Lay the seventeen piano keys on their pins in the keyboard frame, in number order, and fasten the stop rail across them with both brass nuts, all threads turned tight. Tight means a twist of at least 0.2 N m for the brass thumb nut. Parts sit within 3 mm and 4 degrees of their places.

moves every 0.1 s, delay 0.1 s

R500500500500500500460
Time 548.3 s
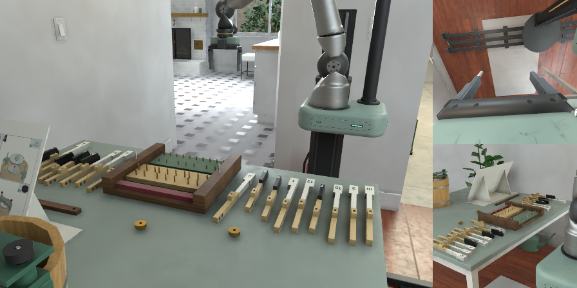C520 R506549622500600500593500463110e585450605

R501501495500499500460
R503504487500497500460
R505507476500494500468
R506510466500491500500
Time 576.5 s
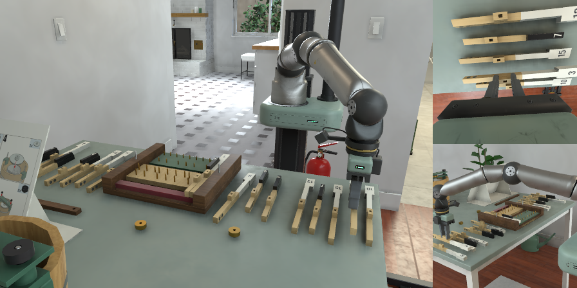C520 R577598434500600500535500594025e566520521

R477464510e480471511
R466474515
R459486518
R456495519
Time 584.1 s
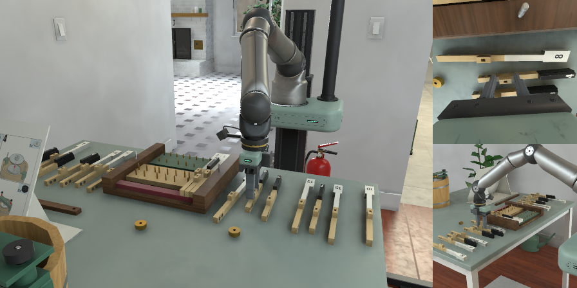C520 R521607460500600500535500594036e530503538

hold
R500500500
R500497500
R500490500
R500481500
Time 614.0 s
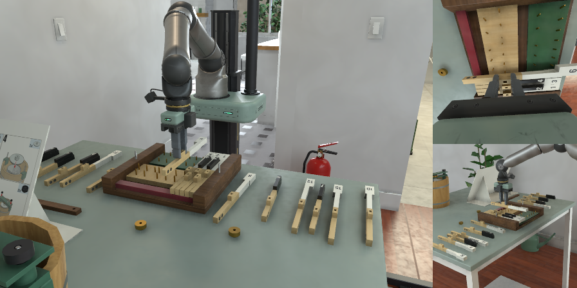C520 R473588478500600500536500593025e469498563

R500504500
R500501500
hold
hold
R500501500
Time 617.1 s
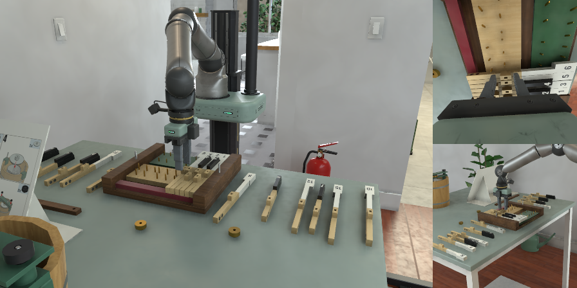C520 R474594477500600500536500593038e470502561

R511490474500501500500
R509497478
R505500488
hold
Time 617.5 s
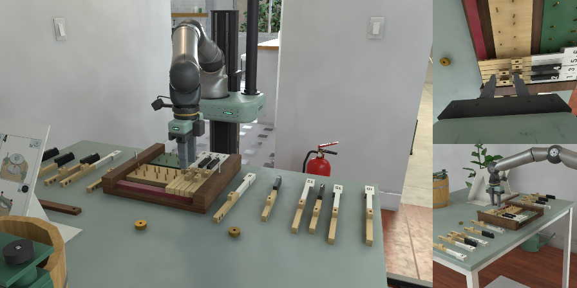C520 R479590467500600500537500593038e475512556

hold
R500501500
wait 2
B499504500
B499512500
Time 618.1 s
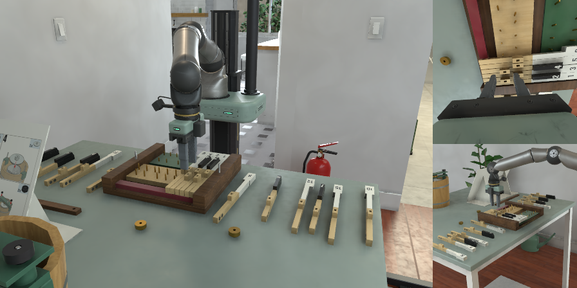C520 R479590467500600500537500593038e476513556

B501524500
B500535500
B499544499
B500551499
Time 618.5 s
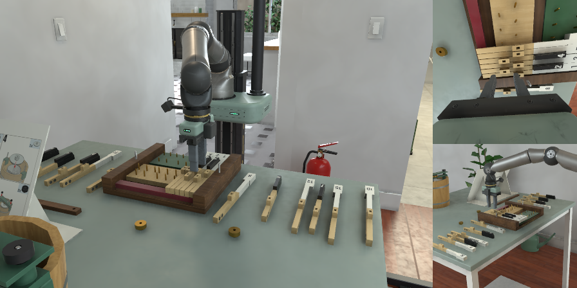C520 R490590463500600500537500593038e490513550

B500557500
B500562500
B499564500
B499564499
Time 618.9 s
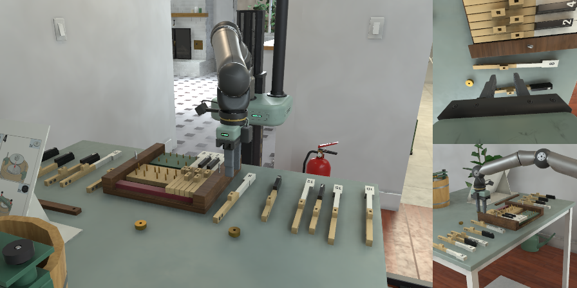C520 R511590454500600500537500593038e508513543

B500562499
B500558500
B500552500
B499545500
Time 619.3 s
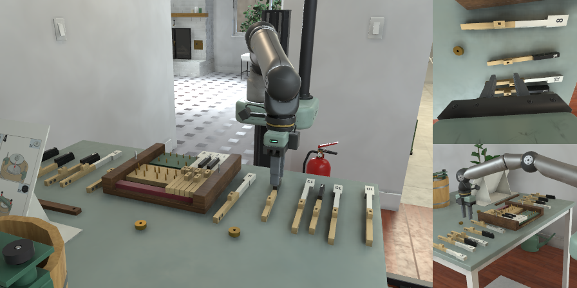C520 R537590444500600500538500593038e534513533

B499537500
B500527500
B500516499
B500506500
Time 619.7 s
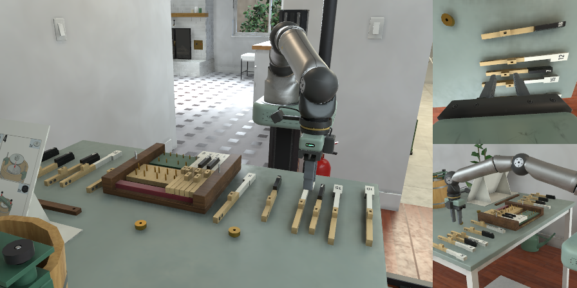C520 R553590438500600500538500593038e550513527

hold
hold
hold
hold
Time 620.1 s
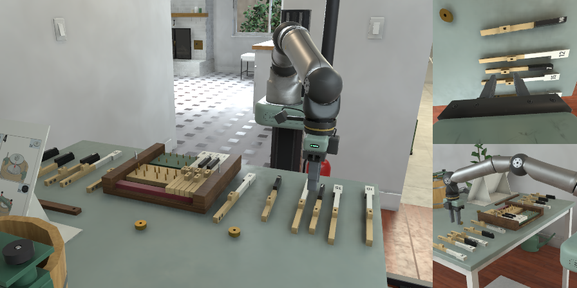C520 R554590438500600500538500593038e552513526

R502514499
R504528498
R505534497
R504530498
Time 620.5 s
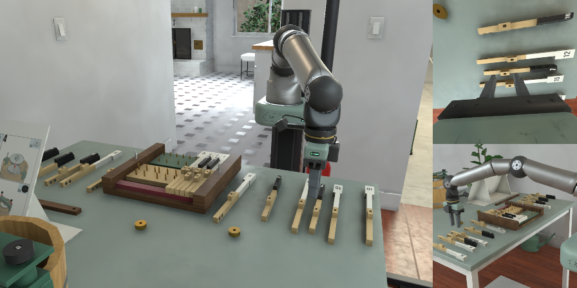C520 R555596437500600500538500593038e552516525

R502523499
R500515500
R500508500
R500505500
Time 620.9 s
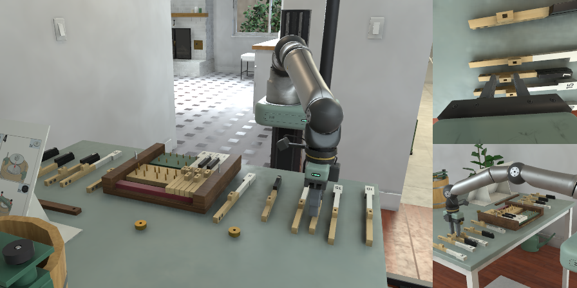C520 R556606436500600500538500593038e553523524

hold
hold
R500500500500500500475
R500500500
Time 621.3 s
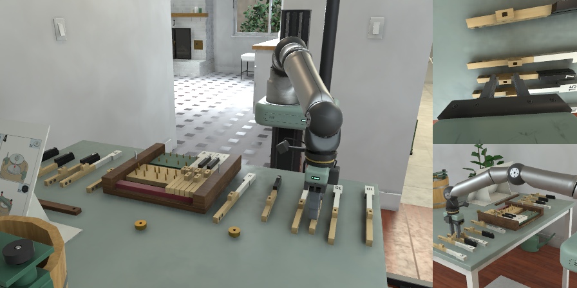C520 R556608436500600500538500593038e553523523

hold
hold
R500499500
R500494500
R500488500
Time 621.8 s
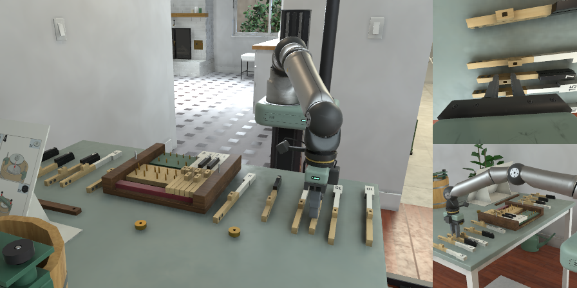C520 R556608436500600500538500593025e553523523

R500479500
R498471501
R490462504
R480459508
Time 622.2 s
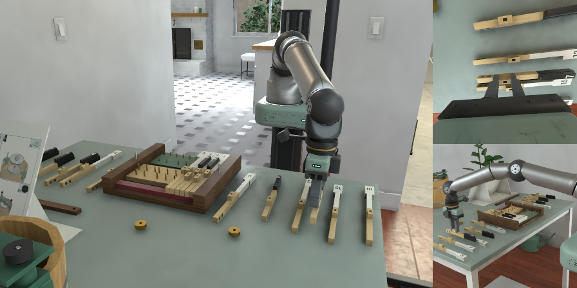C520 R555599436500600500538500593025e553518525

R467468513
R458482517
R453492519
R452498519
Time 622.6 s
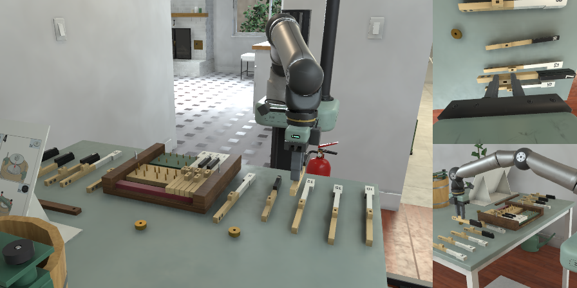C520 R542585442500600500538500593025e545506530

R451500519
R450500519
R451500519500499500500
R451500519
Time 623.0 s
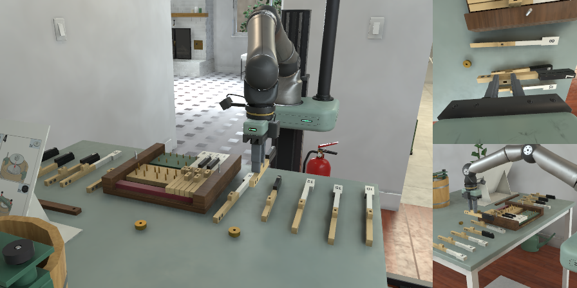C520 R520585451500600500537500593025e533501537

R451499519
R452499519
R452500519
R451501519
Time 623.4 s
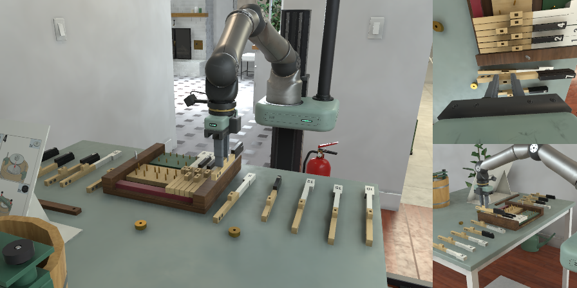C520 R498584459500600500537500593025e522500543

R451500519
R453501519
R460506515
R471511511
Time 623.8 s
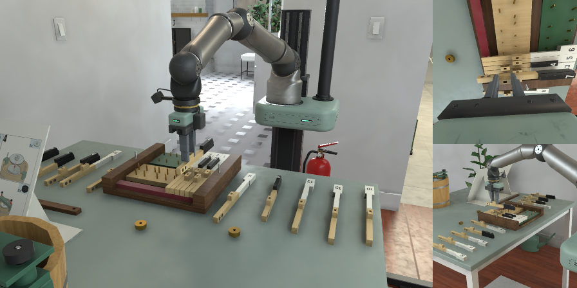C520 R474585469500600500537500593025e511505548

R483513507
R492511503
R498507501
hold
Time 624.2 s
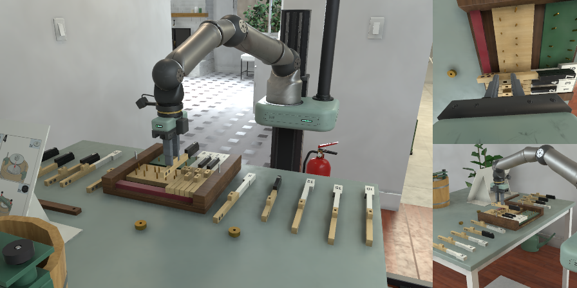C520 R467590471500600500537500593025e509508548

R500500500
hold
hold
hold
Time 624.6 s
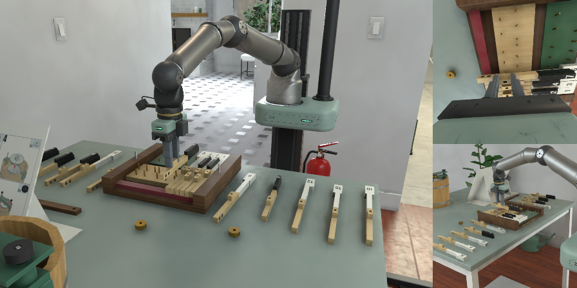C520 R467591471500600500537500593025e509509548

R500501500500499500500
R501503500
R501505500
R500506500
R500506500
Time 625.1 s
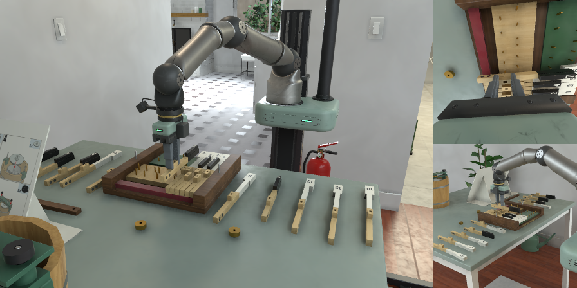C520 R468592471500600500536500593025e509509548

R500505501
R500505501
R500505500
R500506500
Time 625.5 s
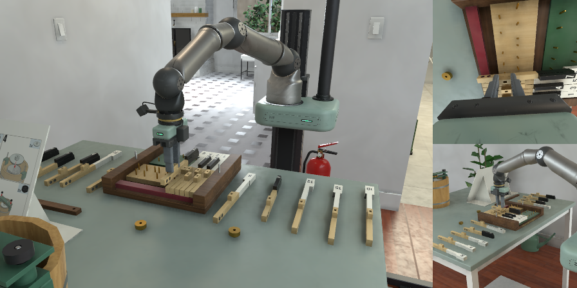C520 R468595471500600500536500593025e508510548

R500506500
R500505500
R500505499
R500505500
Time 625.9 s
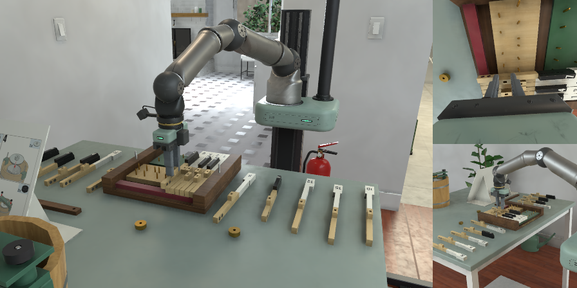C520 R468597471500600500536500593025e508511548

R500505500
R500504500
R500503500
hold
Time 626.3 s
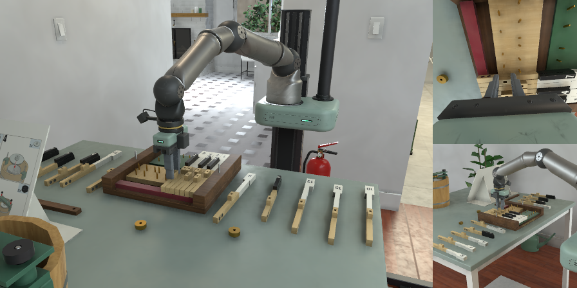C520 R468599471500600500536500593025e508512547

hold
R500501500500500500513
hold
R500500500
R500493500
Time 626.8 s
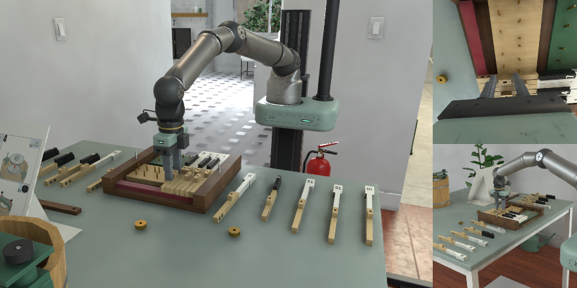C520 R468599471500600500536500593038e508513547

R501485500
R509479496500501500500
R519478492
R529485488500501500500
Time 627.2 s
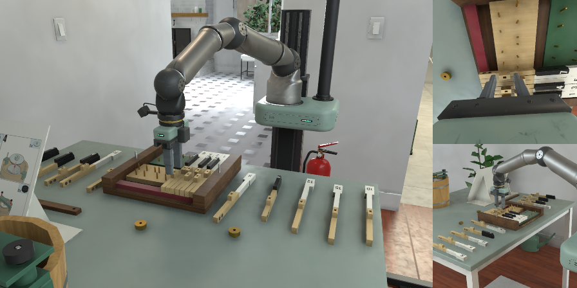C520 R469594470500600500536500593038e509509547

R535494486500501500500
R537499485500502500500e512494493
R537500485e513496492
R536501485500501500500
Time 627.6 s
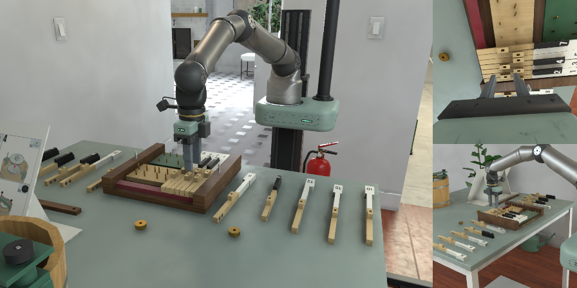C520 R486590464500600500539500592038e517504544

R537502485500501500500
R534508486500502500500
R531516487
R522521491500501500500
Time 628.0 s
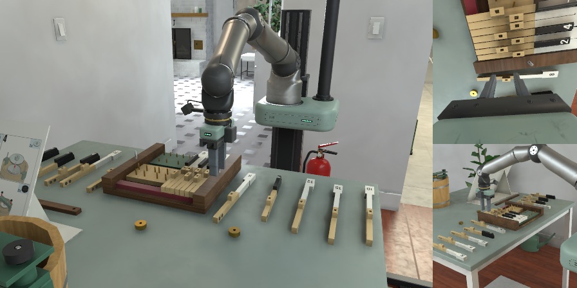C520 R500591458500600500540500591038e522503541

R511520496
R503514499
hold
hold
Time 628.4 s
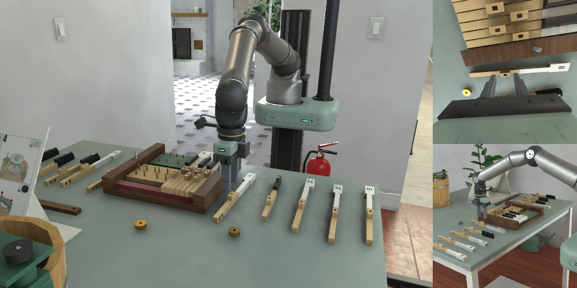C520 R506599455500600500541500591038e525507538

hold
hold
hold
R500509500500501500500
R500517500
